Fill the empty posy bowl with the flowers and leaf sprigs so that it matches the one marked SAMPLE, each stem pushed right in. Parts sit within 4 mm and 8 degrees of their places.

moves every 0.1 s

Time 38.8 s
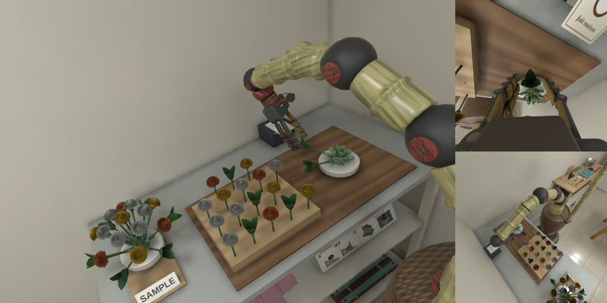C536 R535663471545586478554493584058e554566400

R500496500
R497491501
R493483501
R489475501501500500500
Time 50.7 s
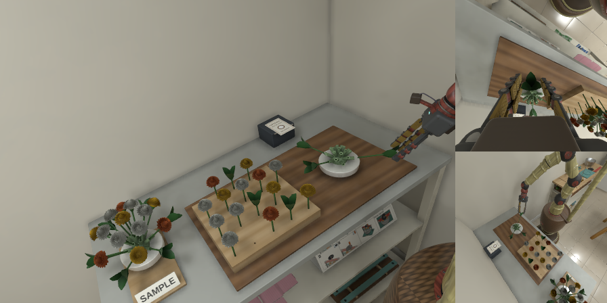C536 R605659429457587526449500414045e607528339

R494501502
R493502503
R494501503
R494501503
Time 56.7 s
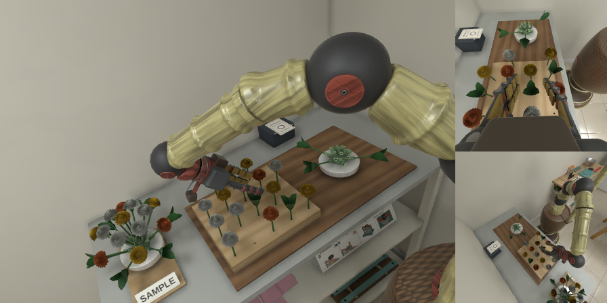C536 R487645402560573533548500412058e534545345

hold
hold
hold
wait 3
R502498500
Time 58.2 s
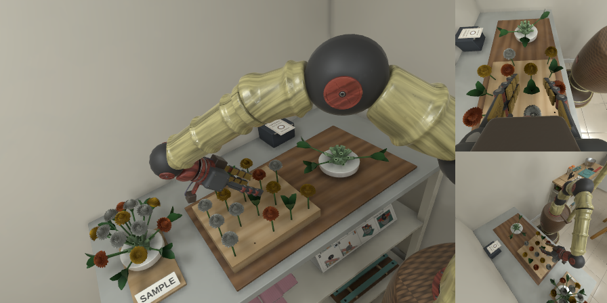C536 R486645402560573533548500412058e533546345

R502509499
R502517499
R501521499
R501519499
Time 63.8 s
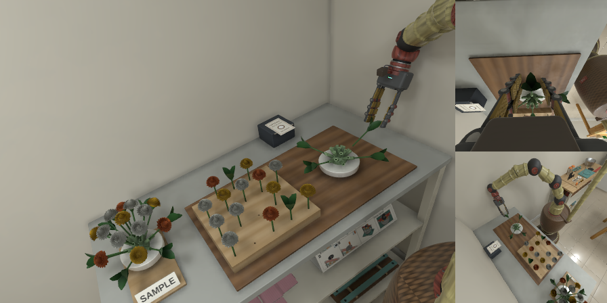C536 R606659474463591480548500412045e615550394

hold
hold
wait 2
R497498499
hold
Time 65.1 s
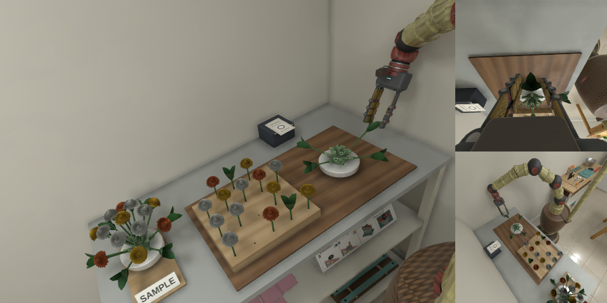C536 R605659474463591480548500412045e614550394

R492502494
R492502494
R492502494
R493501495
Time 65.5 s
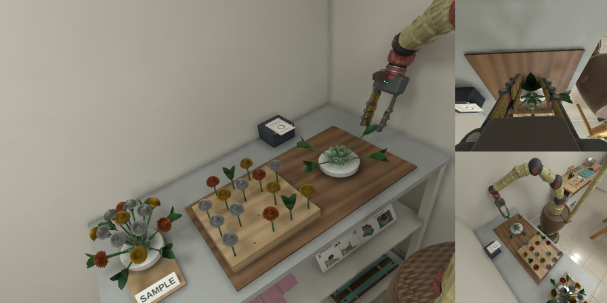C536 R602661472463591480548500412045e613550393

R496500497
hold
hold
hold
hold
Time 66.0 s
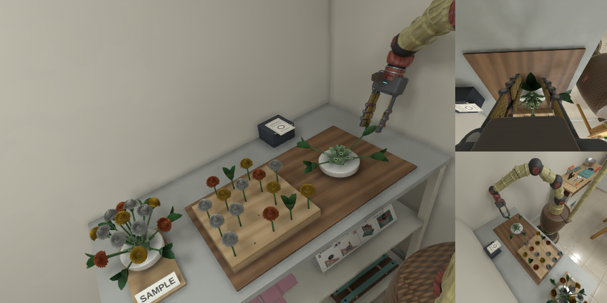C536 R602661472463591480548500412045e612549393

R497499497
R494500496
R492502494
R491502494
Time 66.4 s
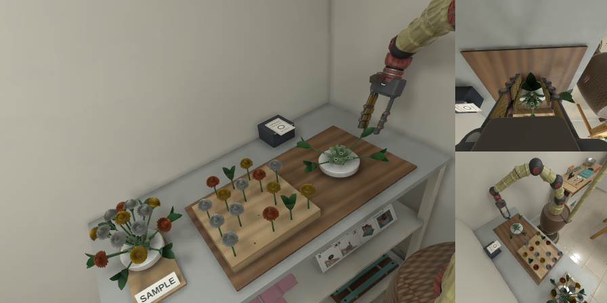C536 R599662471463591480548500412045e611549392

R493501495
R495500496
R497500497
hold
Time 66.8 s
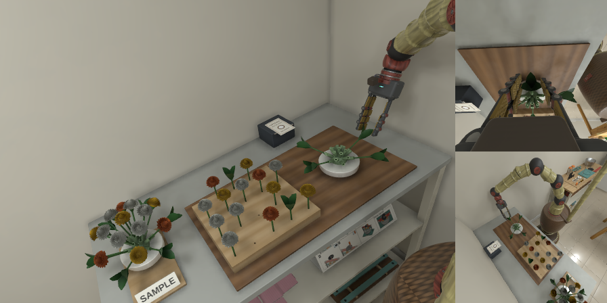C536 R598663470463591480548500412045e611548392

hold
R499499498500500500513
hold
hold
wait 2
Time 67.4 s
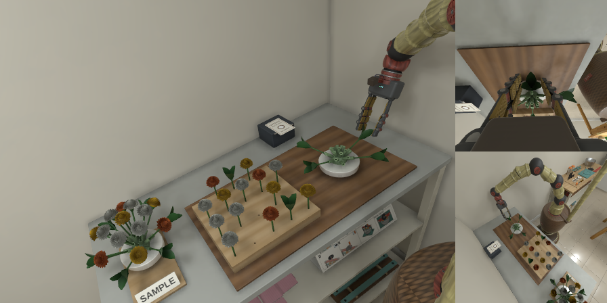C536 R597663470463591480548500412049e611548392

hold
hold
hold
R501495500
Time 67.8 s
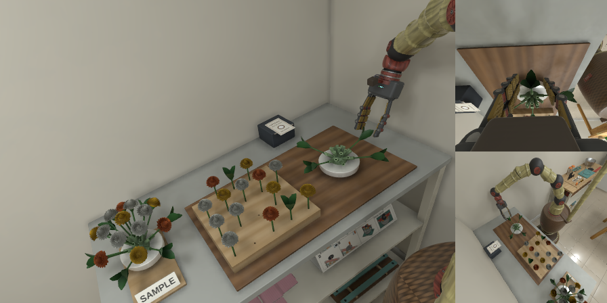C536 R597663470463591480548500412058e610548392

R503491501
R505483502
R506474502
R501467497501500499500
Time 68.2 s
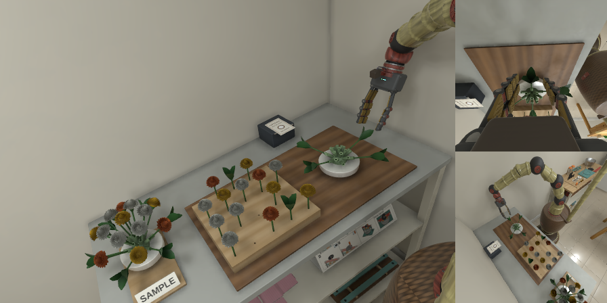C536 R599655471463591480548500412058e611547390

R492465489502500497500
R479468478503500494500
R468473470505500491500
R462481465507500487500
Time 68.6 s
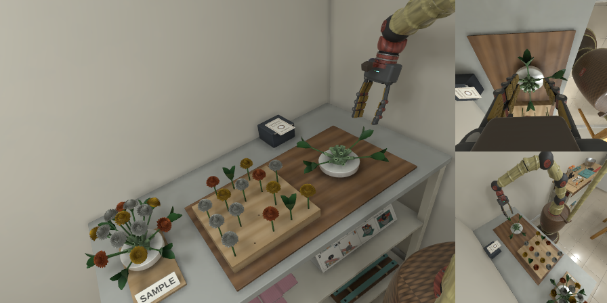C536 R590644462472595485548500412058e605537377

R459487462509500485500
R459492462509500483500
R460496462509500483500
R460499462510500483500
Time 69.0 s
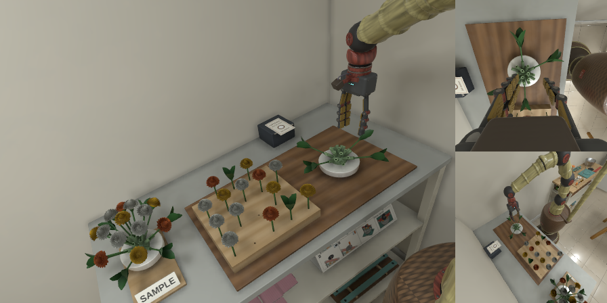C536 R572642447497600498548500412058e594527357

R460499462510500484500
R460499461510500484500
R460499462509500483500
R461500462509500483500
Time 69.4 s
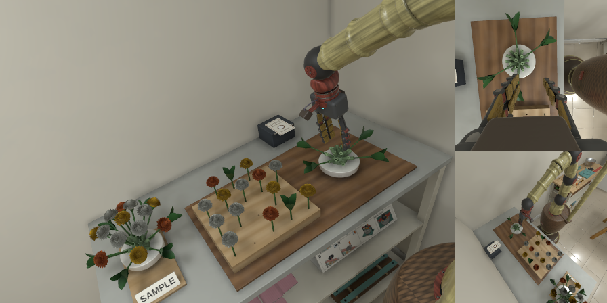C536 R555642432523597512548500412058e587525343

R461500462509500484500
R461500462509500484500
R461499462509500484500
R460500462509500484500
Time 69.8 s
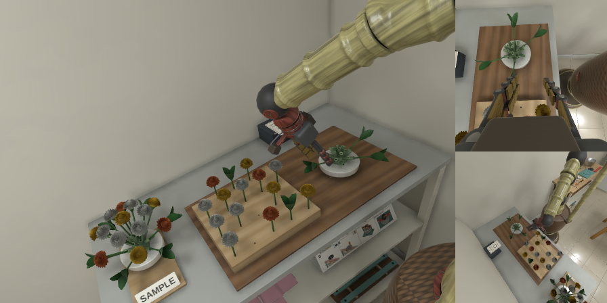C536 R540642418543587524549500413058e577527341

R460500462509501484500
R461501461508501485500
R461502461507501487500
R464503464505501490500
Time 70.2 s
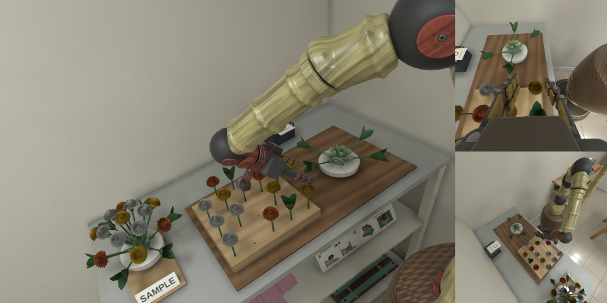C536 R520643401562570535549501413058e558533340

R468504468503501494500
R476505476501501497500
R485505484
R493503491
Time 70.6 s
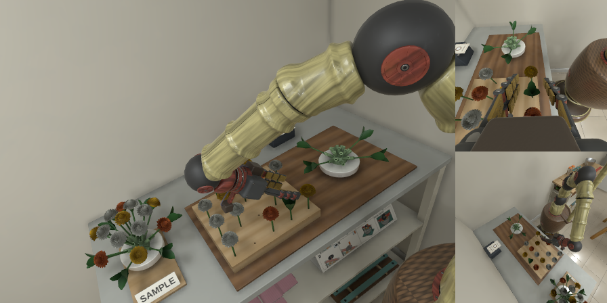C536 R510645392565566536548501412058e547538339

hold
R501499499499500500500
hold
hold
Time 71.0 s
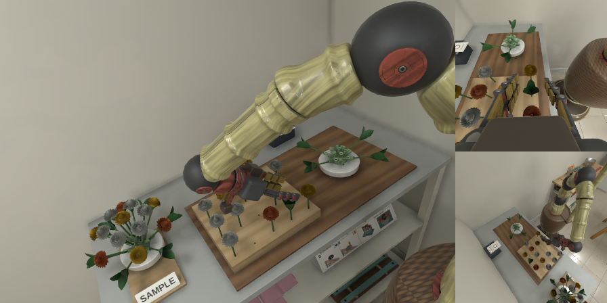C536 R510645392565567536548500412058e546538339

hold
R502498499
R503498500
R503498500
hold
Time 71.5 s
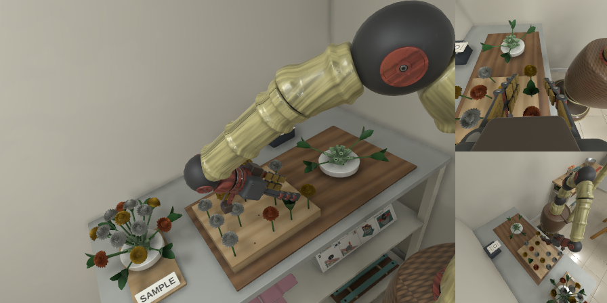C536 R510645392565567536548500412058e547538339

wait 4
R502503499
R503509500
R503517500
R502522501
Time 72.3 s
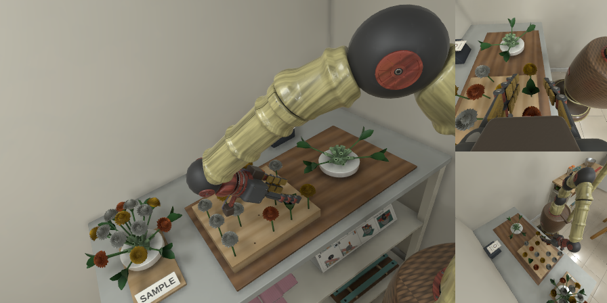C536 R511649392565567536548500412058e545539339

R501519500
R501512499
R501504499
hold
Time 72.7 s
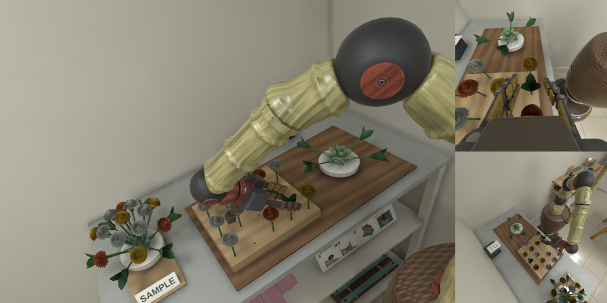C536 R511656393566567536548500412058e542542341

hold
R501498499500500501472
hold
Re492498503
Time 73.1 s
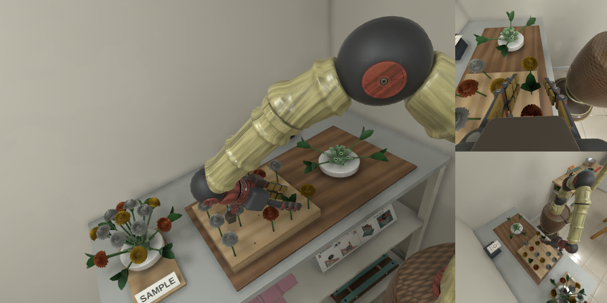C536 R511656393565567536548500412058e543542340

hold
hold
hold
hold
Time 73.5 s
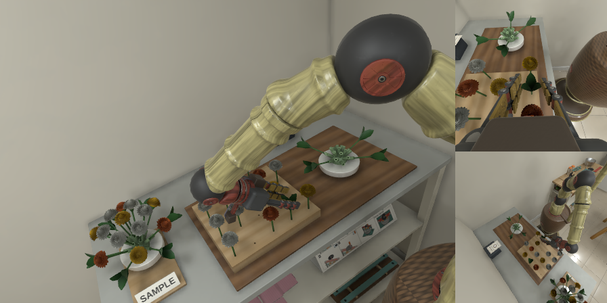C536 R510656393565567536548500412045e542541341

hold
R502498499
R502493499
R502486499
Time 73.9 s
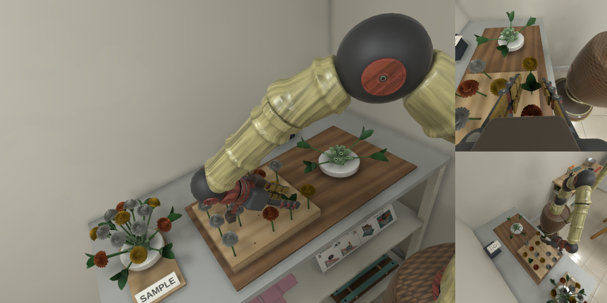C536 R511655393565567536548500412045e543541340

R501474499
R501464500
R503455502
R506450506
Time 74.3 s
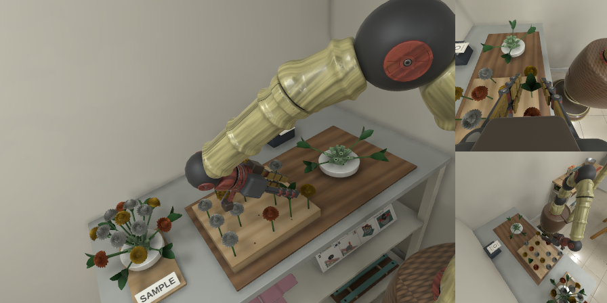C536 R511642393565568536548500412044e549536338

R509452513498499500500
R513458520495498500500
R518467531492496501500
R522474540489495503500
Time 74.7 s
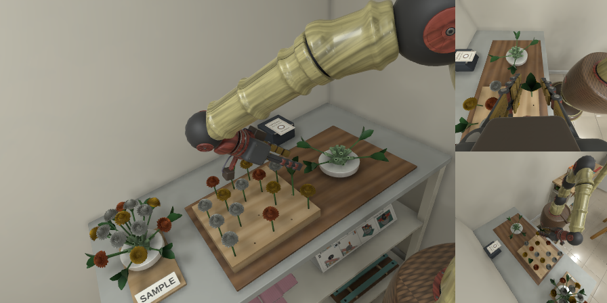C536 R516625401563571533551495414045e559530339

R525482546486493504500
R526489549485491505500
R526497550485490505500
R526502550485490506500
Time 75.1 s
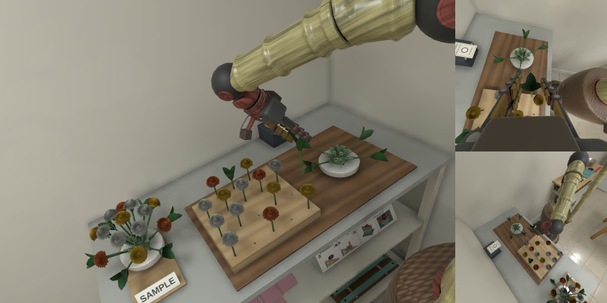C536 R526621421554581522561481423045e568527345

R526505549485490507500
R526506549485489507500
R525508548485489507500
R524509548486489508500
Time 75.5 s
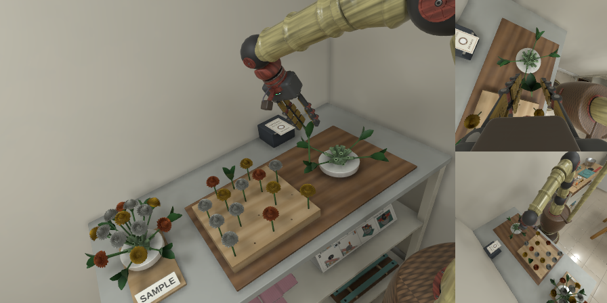C536 R537624442542590509573472438045e571529356

R523511547486489509500
R523511546487489509500
R523511545487488509500
R523511543488488509500
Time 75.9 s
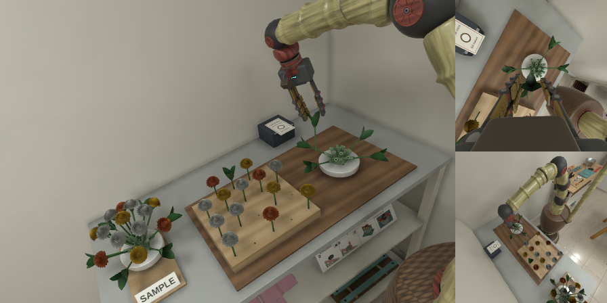C536 R547629461529596495586472457045e573536373

R522513542488488510500
R521514542488488510500
R520516541488488511500
R519518540489489512500
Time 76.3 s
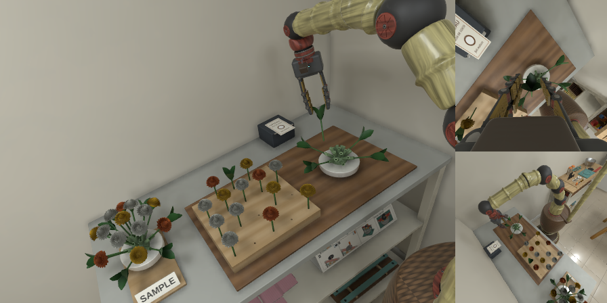C536 R556635479516597482595480477045e577548392

R519521538490489512500
R519525537490489512500
R517531532492490510500
R514536526494493508500
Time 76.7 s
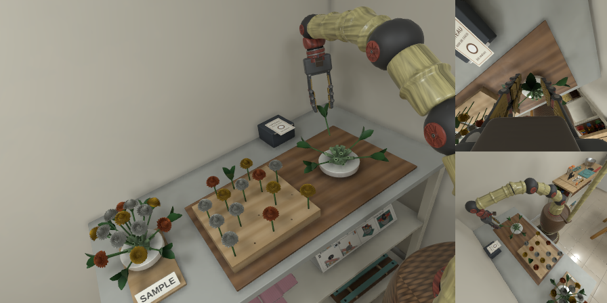C536 R563646494503595469600495493045e582568412

R510534516496496505500
R508529507498497503500
R504519498
R502509493
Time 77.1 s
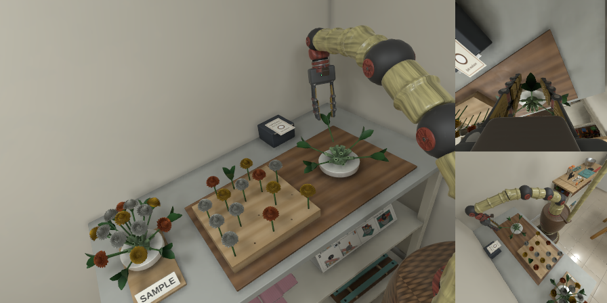C536 R567659499499594465600500498045e585579419

R501502493
hold
hold
hold
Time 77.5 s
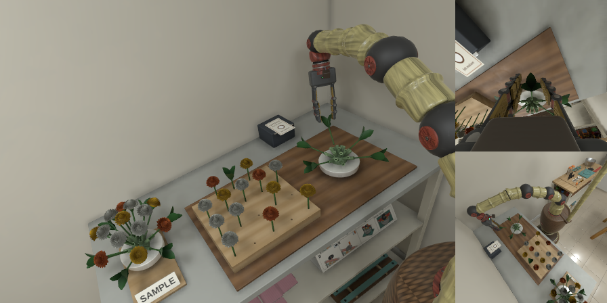C536 R567660498500594466600500498045e585577418

hold
hold
R501498497
R500498497
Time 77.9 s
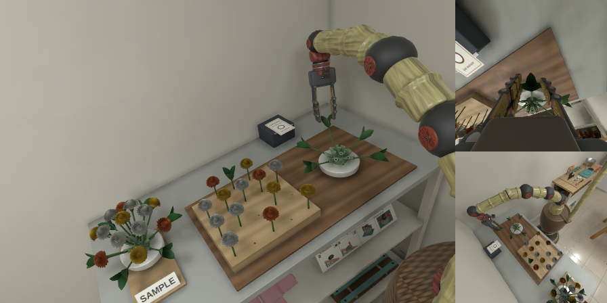C536 R567660497500594466600500498045e585577418

hold
hold
hold
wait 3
R502499495
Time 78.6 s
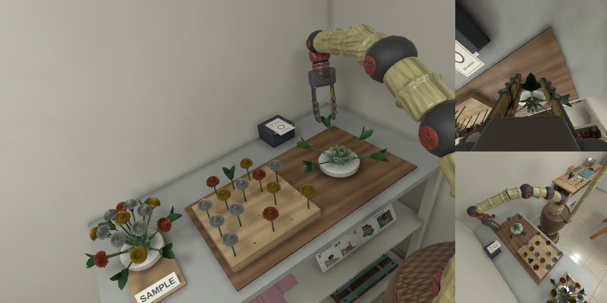C536 R566660497500594466600500498045e584577417

R502500493
R502500491
R501501491
R500501492
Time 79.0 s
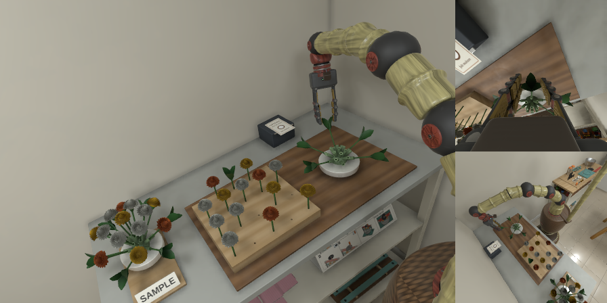C536 R567660494500594466600500498045e585574415

R500501493
hold
hold
hold
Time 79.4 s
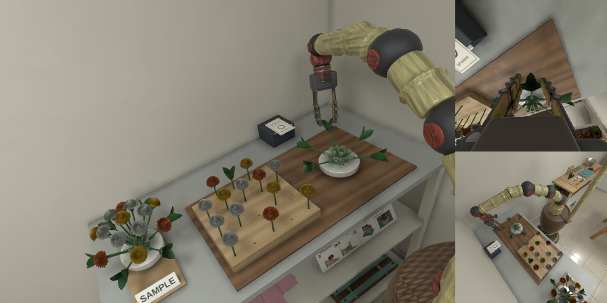C536 R567661493500594466600500498045e585572414

R501498498
hold
R501499496
R501501493
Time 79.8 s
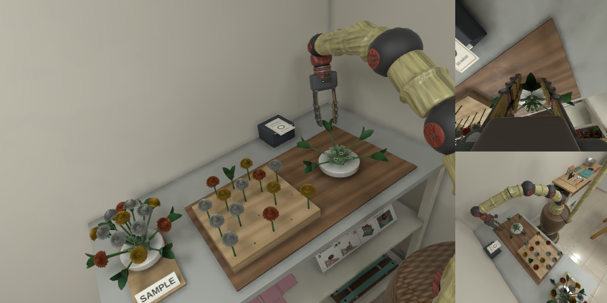C536 R567661492500594466600500498045e585572414

R501502490
R501502489
R501501491
R501501493
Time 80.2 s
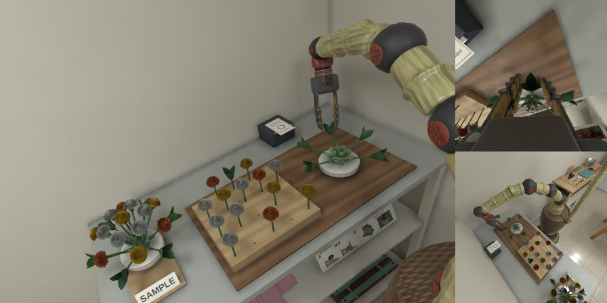C536 R567663489500594466600500498045e585568412

hold
hold
R501499497500500500513
hold
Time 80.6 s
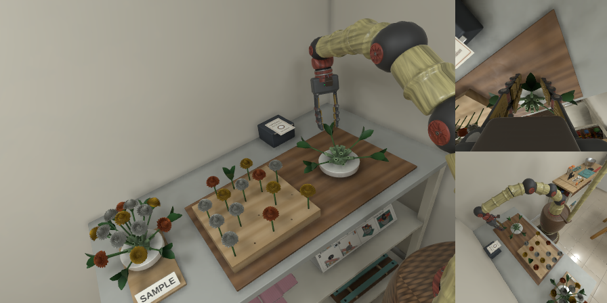C536 R567663488500594466600500498045e585568411

hold
hold
hold
hold
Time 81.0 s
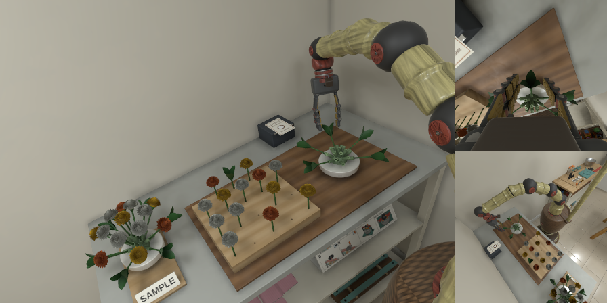C536 R567663488500594466600500498058e585568411

R501498500
R501494501
R501487503
R499476505500500501500
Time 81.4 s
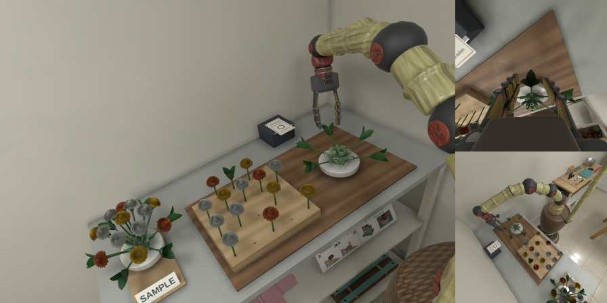C536 R567660489500594466600500498058e585568411

R497467505
R491459499502498503500
R483455491504495505500
R475457483506492507500
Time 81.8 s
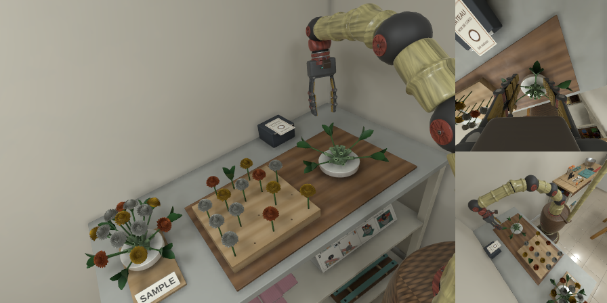C536 R561644488496595470600505503058e584562408

R470465479508490509500
R466475478509489510500
R464483477510488511500
R463491476510488511500
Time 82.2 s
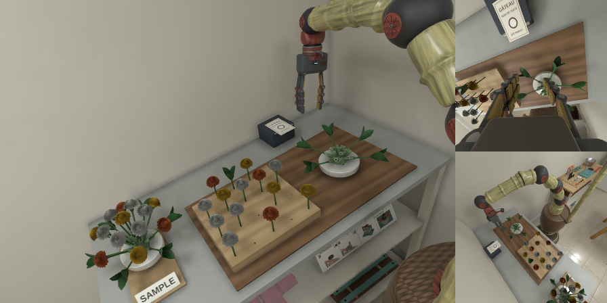C536 R546635480487597482596517521058e582548393

R463496475511488511500
R463500475511488510500
R463502475511487510500
R462503475512487509500
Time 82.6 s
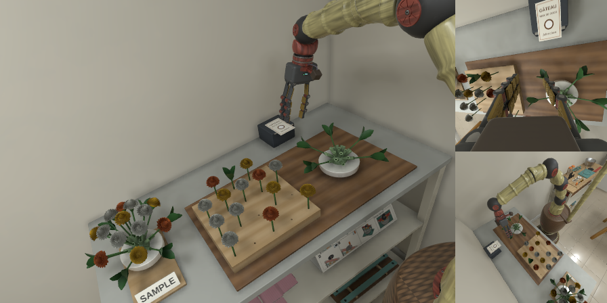C536 R530636470476597494588524541058e580539380

R463504475513488509500
R462504474513488509500
R463503475513488508500
R463503476514488507500
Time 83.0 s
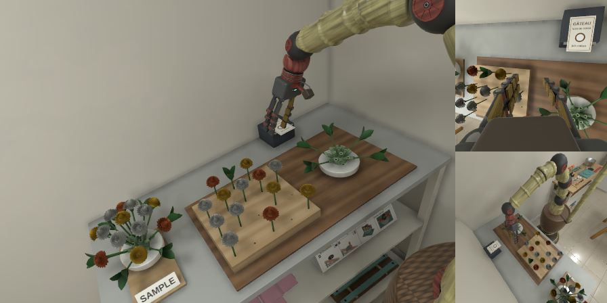C536 R515638462467594506578524558058e579533367

R463503476514488507500
R462504475514489507500
R462504475514489507500
R462504474515489506500
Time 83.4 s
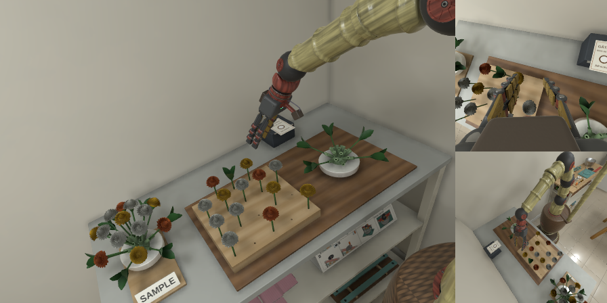C536 R497640451456588520564515575058e577531358

R462504474515489505500
R460505473514490505500
R459506473512492504500
R462507475509494503500
